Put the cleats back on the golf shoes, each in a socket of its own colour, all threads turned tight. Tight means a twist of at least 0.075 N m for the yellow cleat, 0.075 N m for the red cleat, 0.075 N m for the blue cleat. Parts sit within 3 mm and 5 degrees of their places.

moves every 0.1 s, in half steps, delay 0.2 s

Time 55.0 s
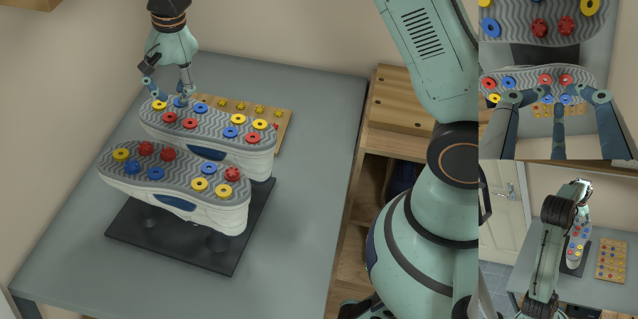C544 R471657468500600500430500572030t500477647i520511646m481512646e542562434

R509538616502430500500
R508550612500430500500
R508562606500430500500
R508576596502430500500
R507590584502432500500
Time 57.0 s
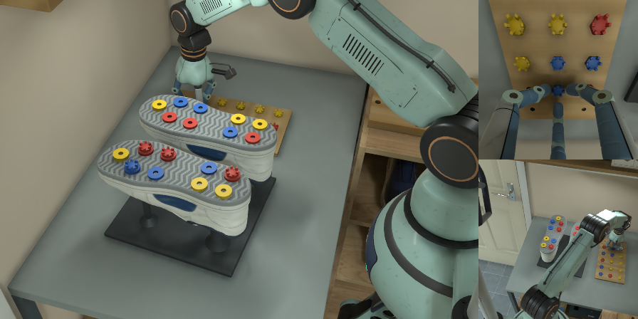C544 R475713520500600501428501431030t500477647i520511646m480511646e527604468

R500502500
hold
Rt500499500
Rt500505500i497498501m504498501
hold
Rt500506500i496498500m504498500
Rt500506500i495497500m505497500
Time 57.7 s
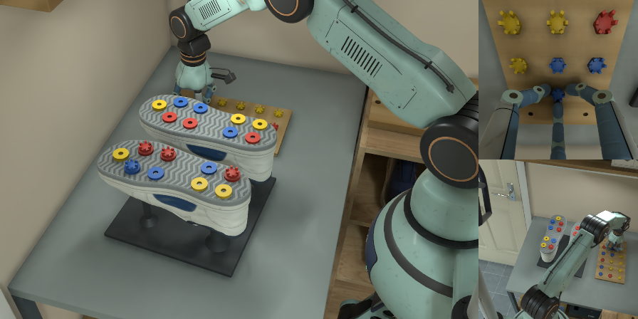C544 R475713520500600501428501431027t500479647i519511647m481511647e527604468

Rt500505500i495497500m505497500
Rt500500499i495497500m502499500
Ri494497499m500500499
Rt500505498i496498498m505497498
R500502500t500507498m506497497
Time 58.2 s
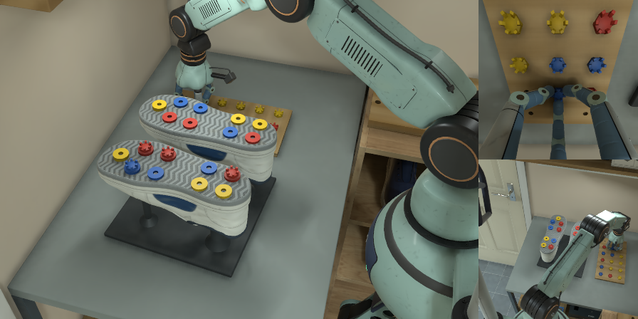C544 R475713520500600501428501431018t500483647i515508648m485509648e527604468

R500488502
R500468500500498500500
R500436498500490500500t500504499i496497498m505496498
R500408496500480500500m505495498
R499384488500472500500
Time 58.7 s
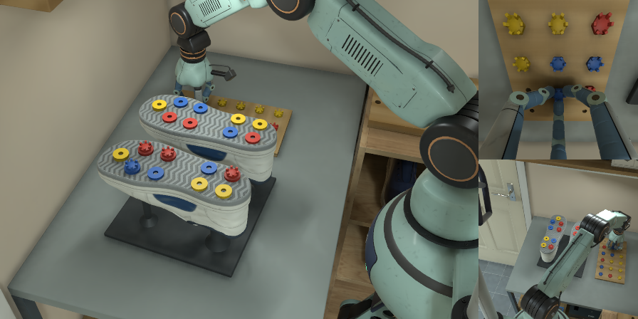C544 R475709520500600501429501430017t500485647i515508647m485510647e528600467

R497376478498466498500
R494376458498462498500
R492384436500460500500
R491404412500456500500
R488424395498454498500
